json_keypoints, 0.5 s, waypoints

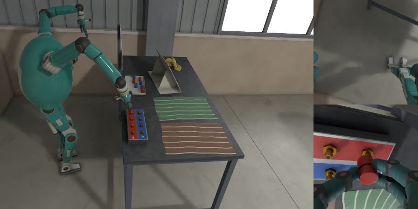R 409 -571 107, 33 12 -94, 5 99 14, 14, tips 0 -15 144, 12 16 146, -12 16 146. L 373 485 266, 13 0 -99, 1 -100 0, 126, tips 0 75 145, 12 -74 147, -12 -74 147. Base. Camera -116 -1816 1060, 42 71 -56, 89 -45 9
{"right": {"points": [368.6, -584.8, 219.3, 407.6, -587.9, 104.5, 409.4, -553.8, 109.4], "thumb": [0.0, -15.4, 144.1], "index": [11.5, 16.0, 145.7], "middle": [-11.5, 16.3, 145.8]}, "left": {"points": [357.8, 485.1, 384.6, 373.2, 411.9, 265.7, 372.5, 558.0, 265.4], "thumb": [0.0, 75.1, 145.5], "index": [11.5, -74.1, 146.5], "middle": [-11.5, -74.1, 146.5]}, "base": [0.0, 0.0, 0.000]}

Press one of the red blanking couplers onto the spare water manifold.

{"right": {"points": [386.9, -575.1, 220.2, 426.6, -571.2, 106.5, 427.7, -551.2, 109.4], "thumb": [0.0, 8.5, 132.1], "index": [11.5, -4.2, 136.9], "middle": [-11.5, -5.6, 135.9]}, "left": {"points": [357.4, 485.5, 384.8, 372.9, 412.3, 265.9, 372.2, 558.4, 265.5]}, "base": [0.0, -0.1, 0.000]}
